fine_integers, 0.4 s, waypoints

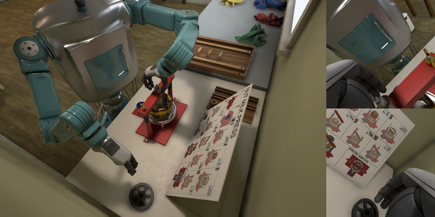R 594 -215 932, 0 0 -100, 98 18 0, 33, tips 15 23 125, 21 71 125, 4 71 125. L 448 55 991, 0 0 -100, 96 27 0, 40, tips 15 -19 124, 21 -74 126, 4 -74 125. Base. Camera 857 -245 1482, -50 39 -78, 67 74 -6
59385,-21531,93181,20128,24069,30,3277,1525,2309,12456,2110,7081,12534,372,7091,12545,44786,5475,99091,-18997,-24975,52,3982,1526,-1905,12419,2114,-7409,12564,351,-7364,12478,0,0,0

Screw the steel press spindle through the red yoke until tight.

59382,-21531,93189,20127,24069,30,3322,1539,2203,12456,2107,7086,12532,375,7096,12541,44785,5478,99100,-13626,-28300,-46,3974,1508,-1920,12419,2110,-7417,12561,355,-7372,12474,-5,4,0
